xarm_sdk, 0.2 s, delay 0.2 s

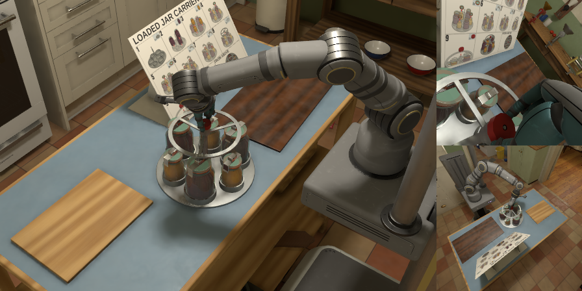R 447 216 970, 0 0 -100, 21 -98 0, 16, tips 9 19 104, 12 57 106, 6 38 53. Base. Camera -148 986 1816, 42 -59 -69, -81 -59 0
arm.set_servo_cartesian([447.4, 215.6, 970.3, -179.9, -0.1, 11.9])
arm.set_gripper_position(165)
arm.move_thumb(9.3, 19.2, 104.1)
arm.move_index(12.2, 57.2, 105.5)
arm.move_middle(5.7, 37.7, 52.9)
base.move(0.0, 0.0, 0.0)

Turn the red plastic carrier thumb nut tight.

arm.set_servo_cartesian([447.1, 216.5, 970.8, -180.0, -0.1, 12.4])
arm.set_gripper_position(203)
arm.move_thumb(9.3, 16.3, 104.1)
arm.move_index(15.2, 60.1, 105.9)
arm.move_middle(5.7, 37.3, 53.6)
base.move(-0.1, 0.0, 0.0)
